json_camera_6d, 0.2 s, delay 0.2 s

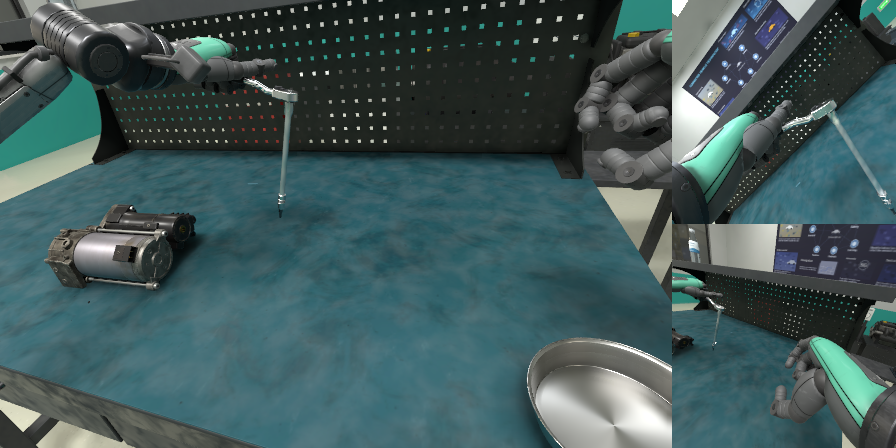R 207 -60 291, -42 53 73, 5 -79 61, 17, tips 17 25 107, 17 70 108, 6 44 74, -10 40 66, -21 39 60. L -146 -177 532, 20 40 89, -37 88 -31, 0, tips 64 -96 79, 23 -42 58, 5 -39 52, -12 -38 47, -29 -40 45. Head 19 13. Camera 1158, -10 -85 -51
{"right": {"position": [0.207, -0.060, 0.291], "rotation": [-0.904, -0.294, -0.309, 0.051, -0.794, 0.606], "gripper": 0.017, "thumb": [0.017, 0.025, 0.107], "index": [0.017, 0.070, 0.108], "middle": [0.006, 0.044, 0.074], "ring": [-0.010, 0.040, 0.066], "little": [-0.021, 0.039, 0.060]}, "left": {"position": [-0.146, -0.177, 0.532], "rotation": [0.908, 0.265, -0.325, -0.367, 0.877, -0.309], "gripper": 0.000, "thumb": [0.064, -0.096, 0.079], "index": [0.023, -0.042, 0.058], "middle": [0.005, -0.039, 0.052], "ring": [-0.012, -0.038, 0.047], "little": [-0.029, -0.040, 0.045]}, "head": [0.332, 0.231]}

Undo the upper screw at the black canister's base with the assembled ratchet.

{"right": {"position": [0.207, -0.061, 0.291], "rotation": [-0.904, -0.294, -0.309, 0.051, -0.794, 0.606], "gripper": 0.017, "thumb": [0.017, 0.024, 0.107], "index": [0.017, 0.069, 0.108], "middle": [0.006, 0.044, 0.074], "ring": [-0.010, 0.040, 0.066], "little": [-0.021, 0.039, 0.060]}, "left": {"position": [-0.178, -0.200, 0.528], "rotation": [0.851, 0.497, -0.170, -0.524, 0.785, -0.329], "gripper": 0.000, "thumb": [0.064, -0.096, 0.080], "index": [0.023, -0.044, 0.056], "middle": [0.005, -0.043, 0.053], "ring": [-0.012, -0.040, 0.046], "little": [-0.029, -0.041, 0.044]}, "head": [0.332, 0.233]}
